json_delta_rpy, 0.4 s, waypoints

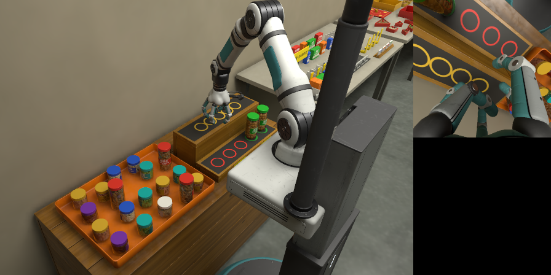R 556 -244 227, 0 -1 -100, 38 92 0, 63, tips 0 28 100, 42 -14 147, 26 37 147, -27 37 146, -43 -14 147. Base. Camera -261 839 1141, 50 -62 -61, -76 -65 4

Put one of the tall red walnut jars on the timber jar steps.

{"arm": {"position": {"x": 59.4, "y": 139.0, "z": -15.7}, "rotation": {"roll": 0.4, "pitch": 0.2, "yaw": -17.2}, "thumb": {"thumb_x": 0.0, "thumb_y": 0.0, "thumb_z": 0.7}, "index": {"index_x": 0.1, "index_y": 0.1, "index_z": 0.6}, "middle": {"middle_x": 0.6, "middle_y": -0.2, "middle_z": 0.1}, "ring": {"ring_x": -0.1, "ring_y": 0.7, "ring_z": 0.1}, "little": {"little_x": 0.4, "little_y": 0.3, "little_z": 0.3}}, "base": {"forward": -0.1, "left": 0.2, "turn_left": 0.0}}
